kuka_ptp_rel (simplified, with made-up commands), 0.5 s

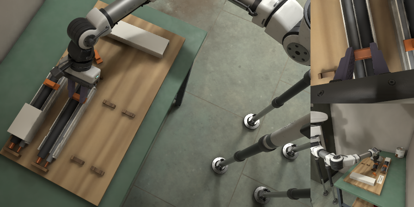R joints 7 86 -90 85 -79 60 -28, 689 451 69, -11 53 -84, 98 20 0, 29. Torso joints 652. Base. Camera 314 538 961, 18 -23 -96, -79 -62 0

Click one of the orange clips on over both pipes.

PTP_REL {A1 0.03, A2 0.01, A3 0.01, A4 0.05, A5 -0.01, A6 0.00, A7 0.02}
GRIP(38.5)
